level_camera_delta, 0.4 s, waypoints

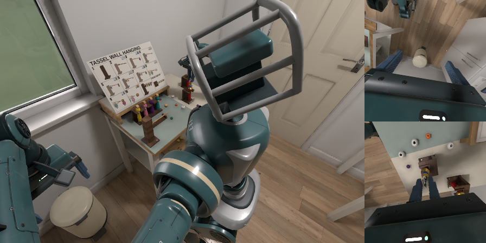R 71 547 948, 1 100 0, -75 0 66, 17. L -274 406 160, 0 100 0, -51 0 -86, 110. Base. Camera 724, 2 70 71, 100 -3 0

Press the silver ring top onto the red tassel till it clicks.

R500486500500500500509 L500500500 B500500500
